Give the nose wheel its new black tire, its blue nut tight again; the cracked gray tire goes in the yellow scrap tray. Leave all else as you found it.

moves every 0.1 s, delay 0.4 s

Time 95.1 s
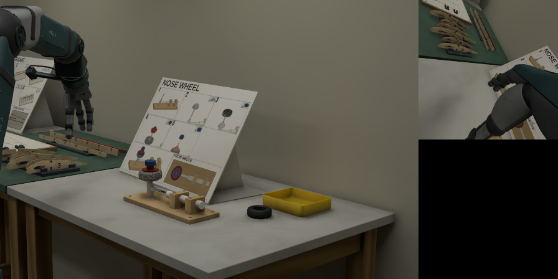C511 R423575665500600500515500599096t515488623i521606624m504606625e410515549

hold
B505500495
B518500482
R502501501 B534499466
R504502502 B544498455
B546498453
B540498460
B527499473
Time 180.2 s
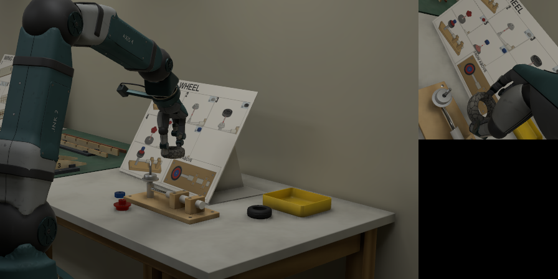C511 R482583652500600500544500590034t515514624i515579625m506545563e435509547

R533501492500506499500
R533502493500506500500
R533503494500506500500
R533503495500505499500
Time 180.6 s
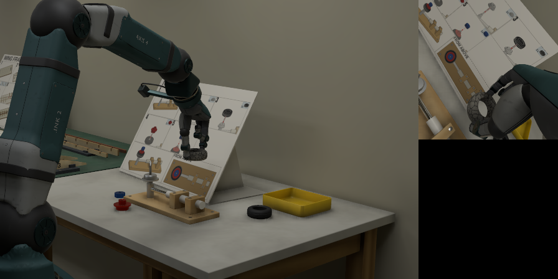C511 R497583647500600500554500584034t515514624i515579625m506545563e439510548

R533504497500505499500
R532505498500505500500
R532505499500505500500
R532505500500504499500
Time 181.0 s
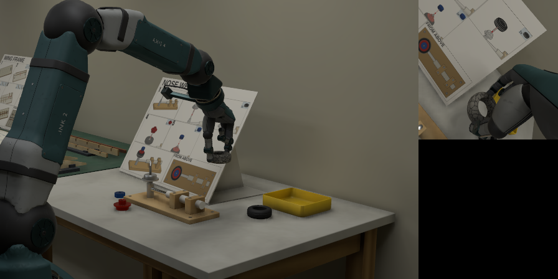C511 R510584645500600500560500580034t515514624i515579625m506545563e443511550

R532506501500504499500
R532507502500504499500
R531508503500503499500
R531509503500503499500
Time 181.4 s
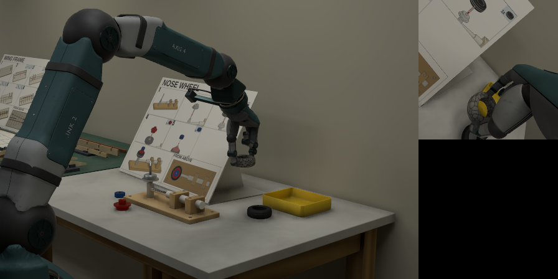C511 R525587645500600500566501575034t515514624i515579625m506545563e452516556

R531509504501503500500
R529511506501503500500
R528514506500503500500
R525517506
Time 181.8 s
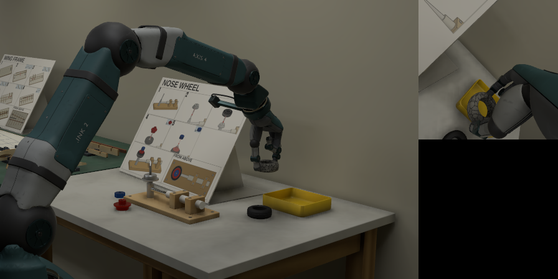C511 R539590646500600499570501571034t515514624i515579625m506545563e460522561

R520520505501501499500
R513518503501501499500
R506509501
hold
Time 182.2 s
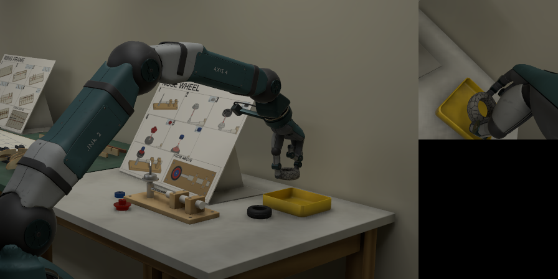C511 R551596649499600499573501569034t515514624i515579625m506545563e469531567

R500500500
hold
R501505501
R502514503
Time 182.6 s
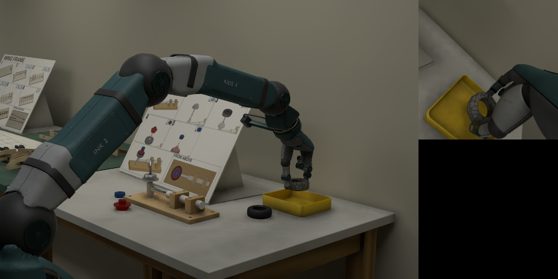C511 R554601650500600500573500568034t515514624i515579625m506545563e472534569

R502521504
R501523502
R500519500t500508499i501492499
R500511500t500501500i500499500
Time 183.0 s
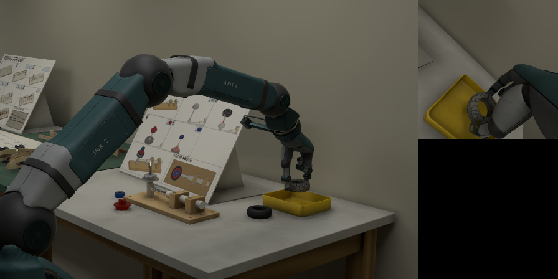C511 R555604651500600500573500568034t515514624i515579625m506545563e472536570

R500505500t500498500i500502500
Rt500496500i500504500
Rt500495500i500505500m500499502
Rm500499506
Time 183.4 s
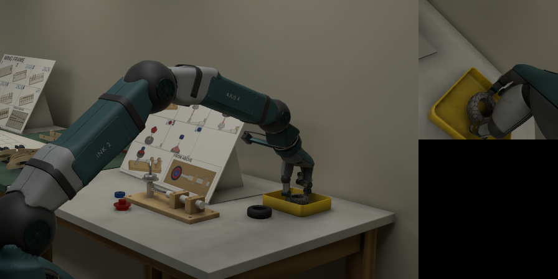C511 R555612652500600500573500568035t515513624i515580625m506545563e474538571

hold
Rm500500506
R500499500m500500506
R500490500
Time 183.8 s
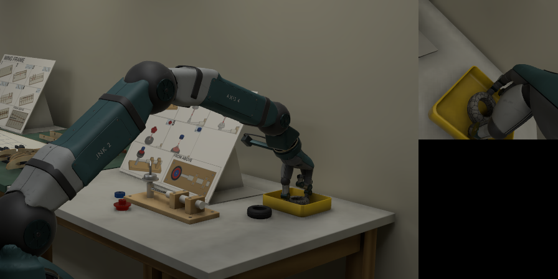C511 R555612652500600500573500568041t515509624i515584625m506544564e474538571

R500479500t500498500i500503500m500500503
R497476498
R493478494
R482484486
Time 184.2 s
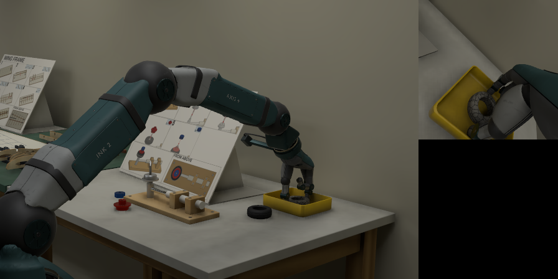C511 R555611652500600500573500568043t515507624i515586625m506544573e473538571

R470490478500499500500
R463496472
R461502470
R465507474499499501500
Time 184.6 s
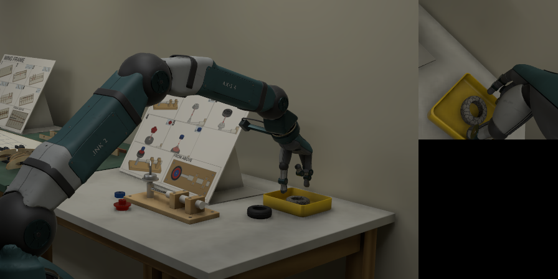C511 R553602650500600500573500568046t515506624i515588625m506544574e471534569

R474511481
R485510490
R495504497
hold
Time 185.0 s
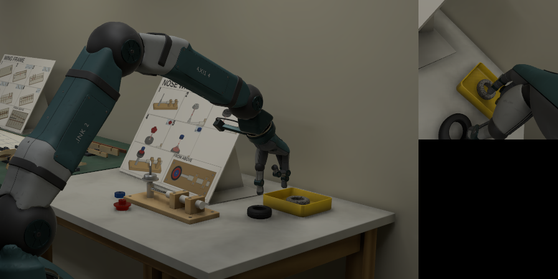C511 R535602636501600501572499569046t515505624i515588625m506544574e457518556

hold
R500511501
R499521502500499500500t500505500i500494500
R500521502
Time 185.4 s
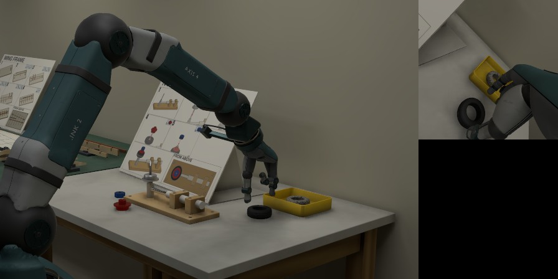C511 R532604634500600500572500569046t515505624i515588625m506544574e455517555

R500516500t500505500i500494500
R500509499t500504500i500495500
R500503500t500504500i500495500
Ri500495500
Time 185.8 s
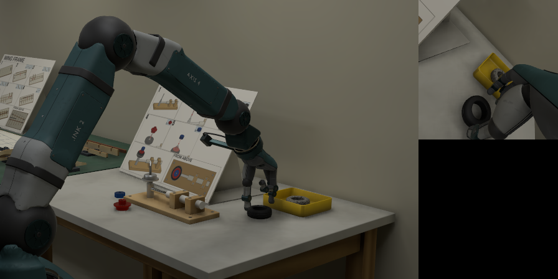C511 R531610634500600500572500570042t515508624i515585625m506544574e456518556

Rt501501500i501497500
Rt501507500i501493500m500500498
Rt501512499i501488499m500500497
Rt501513499m500500497
Rt501515498i501486498m500500497
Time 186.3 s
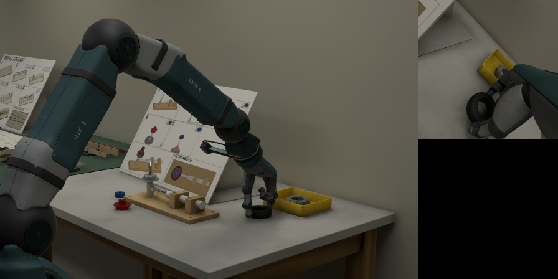C511 R531613634500600500572500570035t515511624i515579625m506544574e458519557

R500498500m500500497
R499489500i501486498m500500497
R498478500m500500497
R495472502500499500500
R492470504500498500500t500513499m500500497
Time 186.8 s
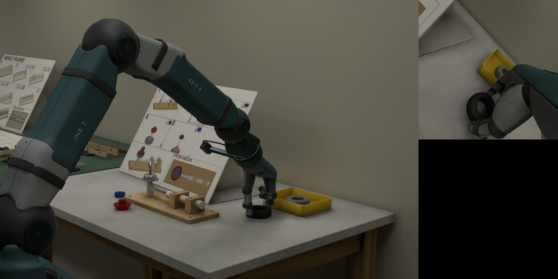C511 R531613634500600500572500570032t515514624i515578625m506544570e458519557

R487472505500498500500
R483474507500497500500m500500497
R480477509500496500500
R477480510500496500500
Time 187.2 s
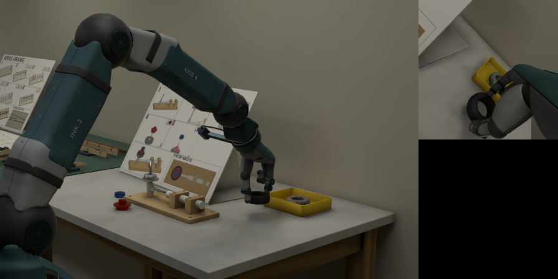C511 R529602635500600500571500571031t515514624i515577625m506544566e454516554

R475482511500495500500
R473485512500495500500
R472488512500495501500
R471489512499494501500
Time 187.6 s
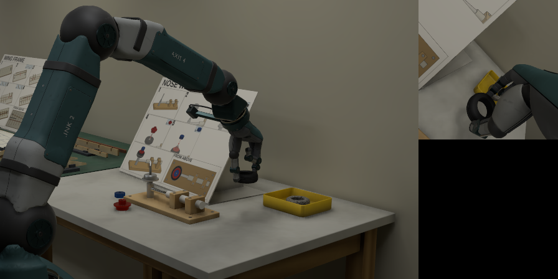C511 R522593638501600500567499574031t515514624i515577625m506544563e449514552

R471490513500494500500
R471492514500494500500
R470494513500494500500
R469495513500494500500
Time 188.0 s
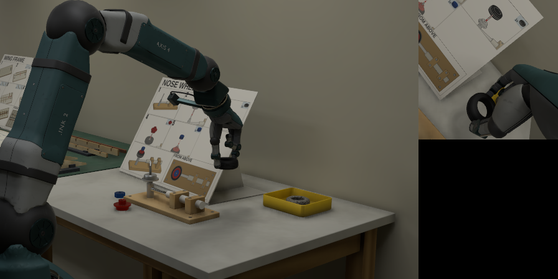C511 R511586643500600500561500579031t515514624i515577625m507544563e444511550

R469496514500494500500
R469497514500494500500
R469498513500494500500
R469499513500493500500
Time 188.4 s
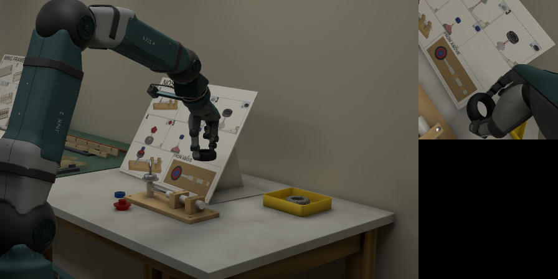C511 R498583648500600500553500585031t515514624i515577625m507544563e440510549

R468500514500493500500
R468501514500494501500
R469504513500494501500
R471507512500494500500
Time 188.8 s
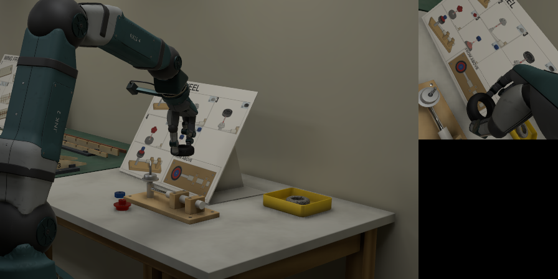C511 R485582653501600500544500590031t515514624i515577625m507544563e437510549

R479513509500496500500
R488520505500498500500
R495525502
R497526501
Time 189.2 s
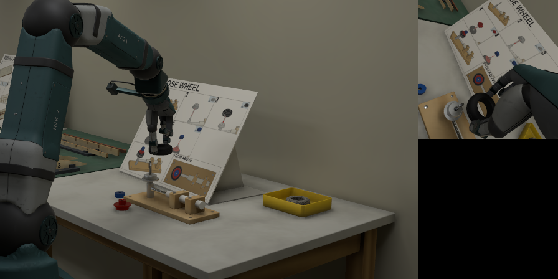C511 R472583659500600500535500594031t515514624i515577625m507544563e434510550

R499516500500500500500
R500505500
hold
hold
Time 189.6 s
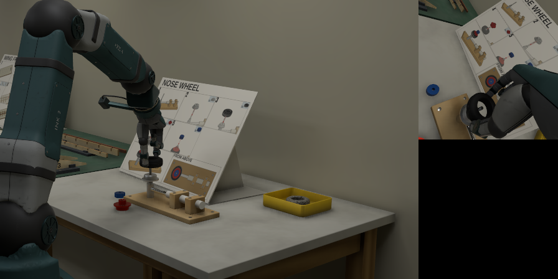C511 R467592661500600500532500595032t515514625i515577625m507544563e434511553

R499500500t499514498i502486498m500501500
R499500500
R499502500
R500504500
R500505500
